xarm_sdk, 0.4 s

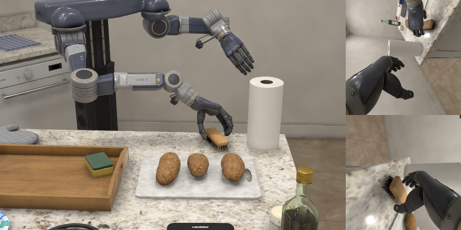R 645 14 39, 60 -22 -77, 34 94 0, 70, tips 15 4 125, 21 89 125, 4 90 125, -12 90 122, -27 91 109. L 545 266 202, 50 44 -75, -70 71 -5, 79, tips 15 0 125, 21 -94 125, 4 -94 125, -12 -94 122, -28 -94 107. Camera 1719 -1094 761, -70 60 -39, 65 76 -1
right.set_servo_cartesian([645.2, 13.7, 38.9, -179.9, 39.6, 160.2])
right.set_gripper_position(622)
right.move_thumb(14.8, 4.1, 124.5)
right.move_index(21.0, 89.2, 125.2)
right.move_middle(4.0, 89.5, 125.4)
right.move_ring(-12.4, 90.0, 121.7)
right.move_little(-27.0, 90.9, 108.6)
left.set_servo_cartesian([544.9, 266.2, 201.8, -175.8, 41.3, -132.5])
left.set_gripper_position(701)
left.move_thumb(15.1, 0.0, 124.5)
left.move_index(21.4, -93.9, 125.4)
left.move_middle(3.6, -94.3, 125.0)
left.move_ring(-12.5, -94.1, 121.7)
left.move_little(-27.6, -94.2, 107.3)

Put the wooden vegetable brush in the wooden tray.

right.set_servo_cartesian([645.7, 13.8, 33.6, -180.0, 39.6, 160.2])
right.set_gripper_position(621)
right.move_thumb(15.0, 4.6, 124.4)
right.move_middle(4.0, 89.6, 125.3)
right.move_ring(-12.5, 89.5, 121.7)
right.move_little(-27.1, 91.6, 108.6)
left.set_servo_cartesian([544.8, 266.2, 201.7, -175.8, 41.3, -132.5])
left.set_gripper_position(703)
left.move_thumb(15.0, 0.7, 124.7)
left.move_middle(3.7, -94.2, 124.9)
left.move_ring(-12.4, -93.9, 121.7)
left.move_little(-27.9, -95.8, 107.1)
